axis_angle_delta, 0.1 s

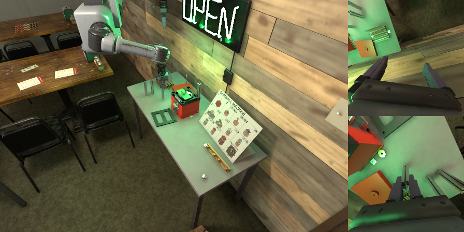R 367 30 870, 0 0 -100, -100 6 0, 19. L 395 506 1212, 0 0 -100, 0 100 0, 94. Base. Camera 398 -1336 1854, 3 72 -70, 100 -5 0

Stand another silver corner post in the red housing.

right position: 0.4 -1.5 2.8; rotation: -0.02 0.02 1.00 1.5; gripper: 0.0
left position: 0.0 0.0 0.0
base: 0.0 0.0 0.0
